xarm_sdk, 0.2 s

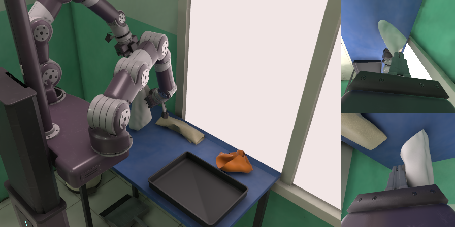R 499 102 112, 16 65 -75, -98 21 -3, 2. L 459 145 324, 27 -17 -95, 96 6 26, 2. Base. Camera -444 -913 1041, 60 56 -58, 69 -72 1
right.set_servo_cartesian([499.4, 102.4, 112.1, -178.0, 41.7, -100.5])
right.set_gripper_position(17)
left.set_servo_cartesian([459.4, 145.4, 323.8, 164.6, 10.2, 90.8])
left.set_gripper_position(18)
base.move(0.0, 0.0, 0.0)

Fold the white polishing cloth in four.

right.set_servo_cartesian([499.4, 102.6, 112.1, -178.1, 41.8, -100.6])
right.set_gripper_position(50)
left.set_servo_cartesian([459.5, 145.4, 323.8, 164.6, 10.2, 90.8])
left.set_gripper_position(43)
base.move(0.0, 0.1, 0.0)
